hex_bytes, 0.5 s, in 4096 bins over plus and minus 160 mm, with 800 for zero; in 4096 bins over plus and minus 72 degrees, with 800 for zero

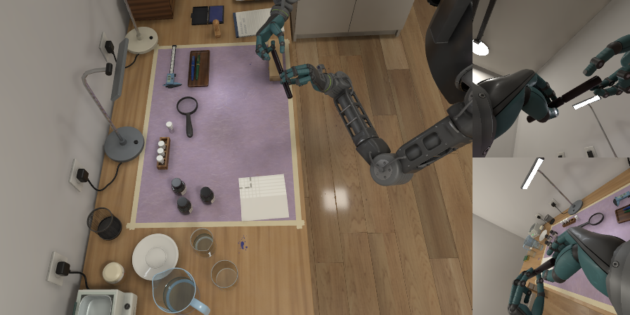R 59 973 901, 26 18 -95, -94 26 -21, 35, tips 15 22 125, 24 72 126, 6 72 126, -10 40 66. L 88 992 803, -97 2 -23, -3 98 18, 12, tips 15 -32 124, 24 -59 126, 7 -60 125, -10 -43 56. Base. Camera 1243, -6 88 47, 100 7 0

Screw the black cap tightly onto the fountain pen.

7F380D7EB7F88012AAA22800800800800800800800800800800800800800800800800800800FEA800800800800800800800800800800800800800800800
